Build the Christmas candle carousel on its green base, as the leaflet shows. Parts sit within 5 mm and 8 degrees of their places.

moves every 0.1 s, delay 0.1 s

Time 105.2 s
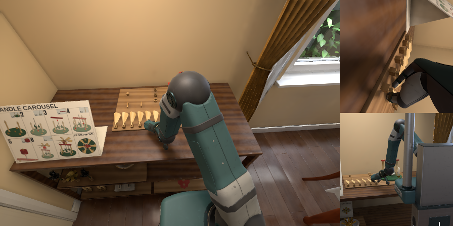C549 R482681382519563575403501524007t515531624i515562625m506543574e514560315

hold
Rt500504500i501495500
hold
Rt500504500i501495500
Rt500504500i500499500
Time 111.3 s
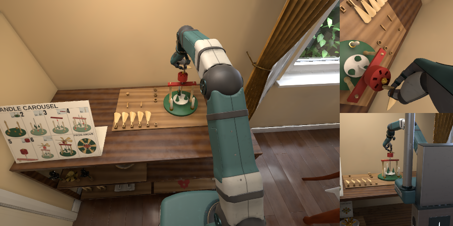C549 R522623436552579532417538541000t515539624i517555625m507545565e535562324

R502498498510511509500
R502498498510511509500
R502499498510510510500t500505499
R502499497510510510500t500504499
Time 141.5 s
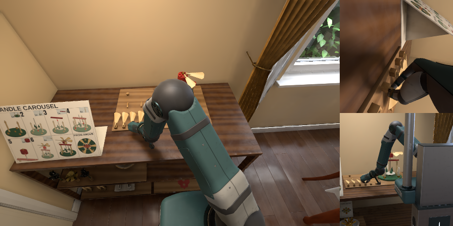C549 R458680380508563577401500510000t515538624i516554625m507544568e505563312

R503476503499501499500
R508469508498502498500
R514464512498503497500
R518460516497503496500
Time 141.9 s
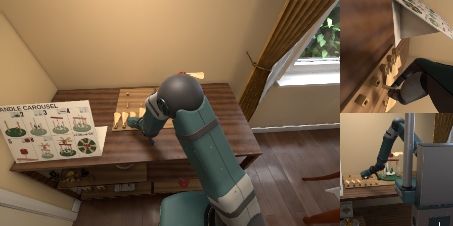C549 R460670382510564576401502511000t516538624i516554625m507545566e510556307

R519456518496504495500
R520454518496504495500i501493498m500500499
R521454518496504496500t500507498i501492497
R521454519496504496500t500509498i501491497m500500498
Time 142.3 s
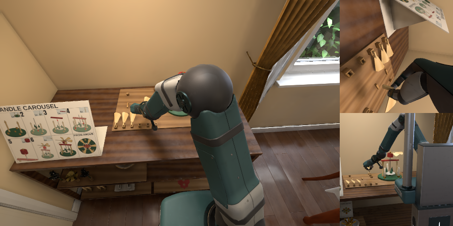C549 R468652389518567572402509516000t516538624i516554626m507545566e520546299

R521454519496504496500t501510497i502490496m500500498
R521454519496504496500t501511496i502489496
R522455519495504495500t501512496i502487495
R524458522495504495500
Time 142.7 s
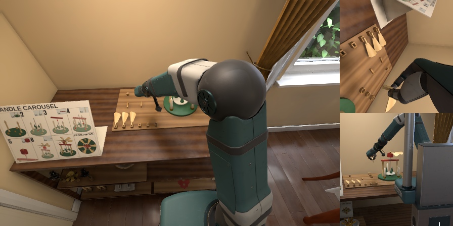C549 R477632396526569567404516521000t515539624i517554625m507545564e527540293

R527461525494504495500m500500499
R531468528493505494500
R535474531492505494500
R538483534492506494500
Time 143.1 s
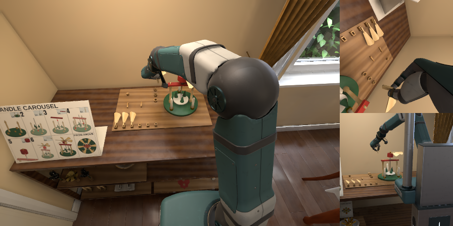C549 R488615406536573558407526525000t515539624i516554625m507545563e531540295

R540491536491506494500
R541497536490505494500
R542501536490505495500
R540504535491505496500
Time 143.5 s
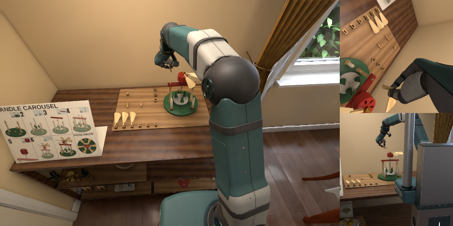C549 R505610420547576544412538528000t515539624i516554625m507545563e531548308

R536507531492504496500
R527514523494502497500
R517519515497501498500
R509517507499501499500
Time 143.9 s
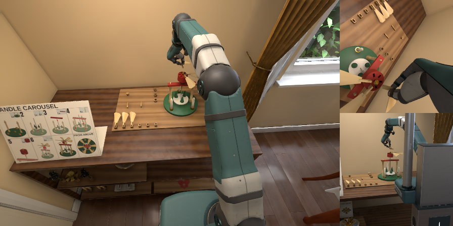C549 R519614433553579532416546527000t515539624i516554625m507545563e533563324

R503512502t502510497i502489496
Rt501506498i501493498
R500502500t501505498i501495498m500500501
Ri501494498
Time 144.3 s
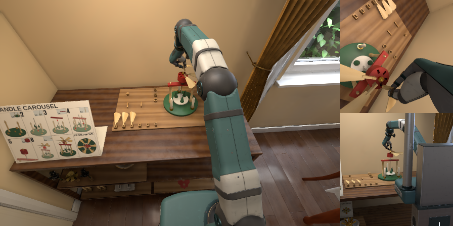C549 R521620435554579530416547527000t515539624i516554626m507545563e534566327

R500500500m500500502
Rt501505499
R500499500500500500500
hold
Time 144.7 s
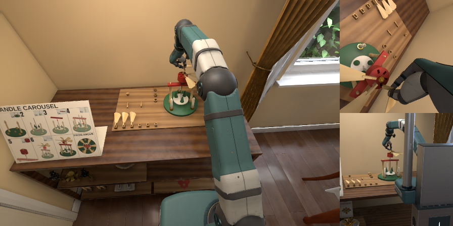C549 R521620435554579531416547527000t515539624i516554626m507545564e534566327

R500501500
R500503500501501500500
R500505500502501501500
R500505500502501501500
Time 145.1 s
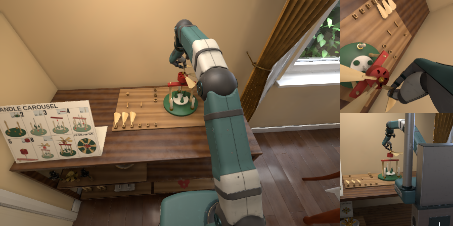C549 R521621435554579531416547528000t515538624i516554626m507545565e534566327

R500504500
R500504500
R500503501
R500501501501501501500
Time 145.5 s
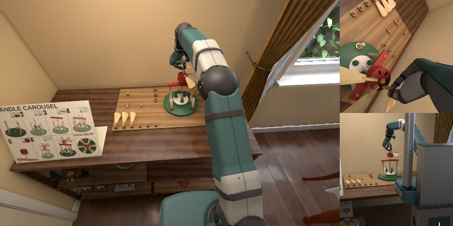C549 R521623435553578531416546529000t515538624i516554626m507545565e534565326

R501501501502502501500
R501500500504504503500
R502499499506507505500
R503498498508510507500
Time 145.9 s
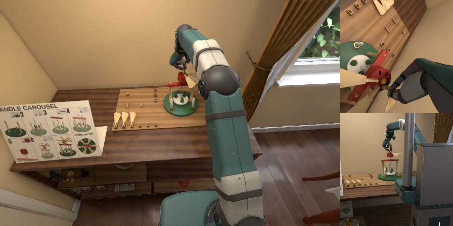C549 R521623435553579532416543534000t515538624i516554626m507545565e534563325

R503499498510511508500
R503499498511511509500
R503499497511511510500t501506498
R503499497511511510500
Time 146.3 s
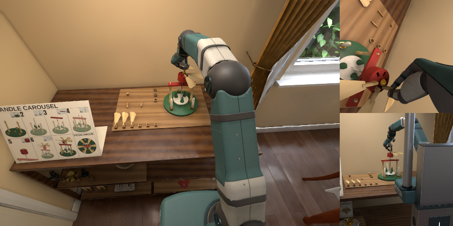C549 R523623435549580535419527552000t515538624i516554626m507545565e536556318

R503500497511510510500t501507497i501492497
R502500496512508509500t501506498i501493498
R502500496512504507500t501507498i501492497m500500499
R501501495513499501500t502509498i502491497
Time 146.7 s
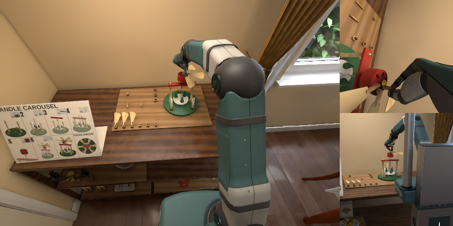C549 R524622434542580542425505566000t515539624i516554626m507545565e538550312

R499502495513494495500t501507498i501493497m500500498
R498502495512493492500t502506498i501495498m500500499
R499502496510494493500t501505498m500500501
R500502497507496496500
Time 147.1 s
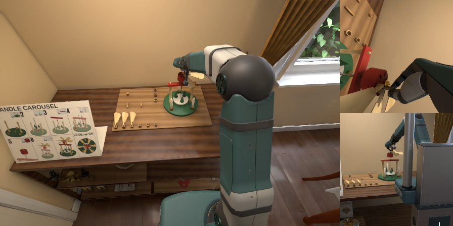C549 R524623432542569559421495562000t515539624i516554625m507545563e539546307

R500502499503498498500
R500501500501499499500
R500501500
hold
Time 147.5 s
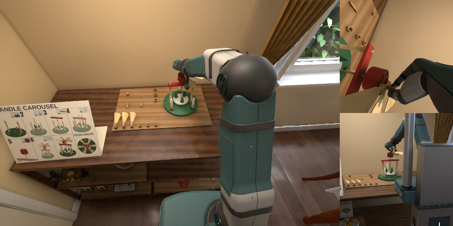C549 R523623432543563565419495559000t516538624i517554625m507545564e539546306

hold
R499501499
R499502499500500501500
R499502499499501502500
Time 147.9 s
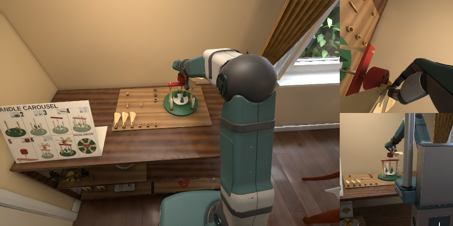C549 R523623431543563565419495558000t516538624i517554625m507545564e538546306

R500501500496502504500
R500499501493504506500
R501498501490506508500
R502498501488508509500
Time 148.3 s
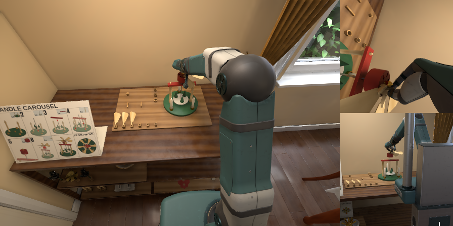C549 R523624431541570558422494563000t516538624i517554625m507545564e538546307

R502498501488509510500
R502498501489510510500
R502498501490511510500
R502499501491511511500
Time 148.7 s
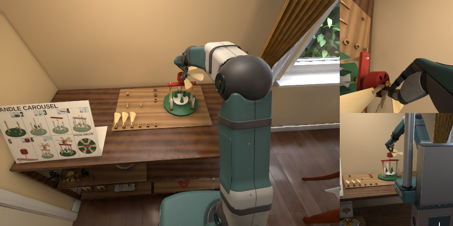C549 R524624431536585539433495574000t516538624i517554625m507545564e539548309

R502500501492512510500
R503500501492512510500
R503501500493512510500
R503501500494513510500
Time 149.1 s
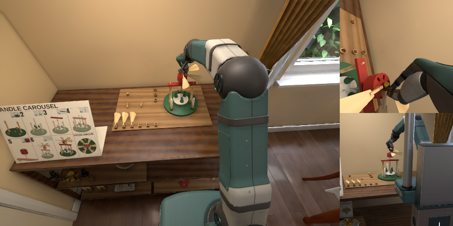C549 R524624431528594522448495585000t515538624i517554625m507545564e539550312

R503501499494513511500
R502501499495514511500
R502502499496514510500
R503502499496513510500
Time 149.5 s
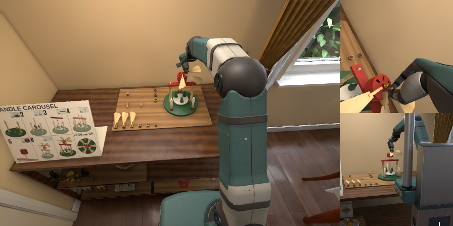C549 R525625430515598509468496595000t515538624i517554625m507545564e540551314

R503501499497514510500
R503501498498514510500
R503501498498514510500
R502501498498514510500
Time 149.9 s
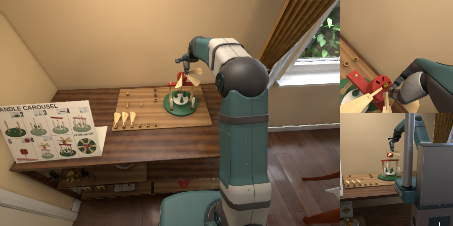C549 R526625429501600503489497599000t515538624i517554625m507545564e541551314

R501501498499513510500
R501501497500511509500
R502500498500510508500t502506498
R502500498500509507500
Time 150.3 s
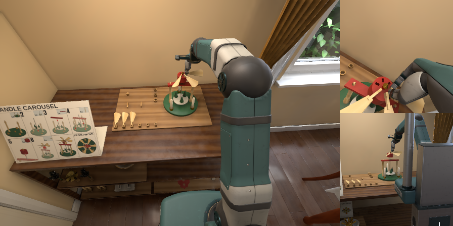C549 R526625428487599503508498600000t515538624i517554625m507545564e541550313

R501500498500508506500
R501500498500507505500t501505499
R501501499501506504500
R500501500501505504500
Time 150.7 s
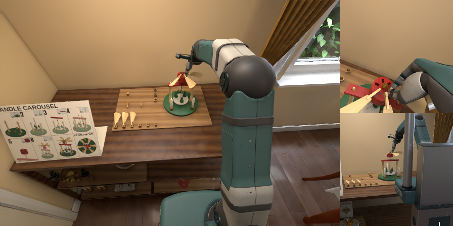C549 R526625427479598505520499598000t516538624i517554625m507545564e542549312

R500500499500504503500
hold
hold
hold
